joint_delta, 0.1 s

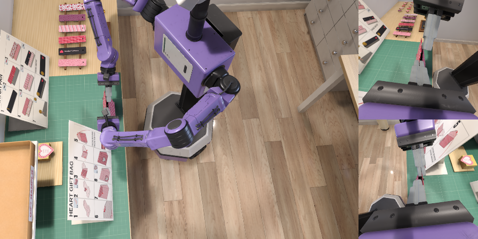R joints 129 55 31 137 33 23 41, 437 -104 207, 45 56 -70, 86 -49 17, 0. L joints 103 12 44 77 29 -61 71, 478 -68 183, -35 -78 -52, -86 49 -16, 0. Torso joints 826. Base. Camera 674 524 1638, -29 -23 -93, -78 62 9

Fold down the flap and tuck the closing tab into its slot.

R500497498493505493499500 L501500500501500500500499 B500500500
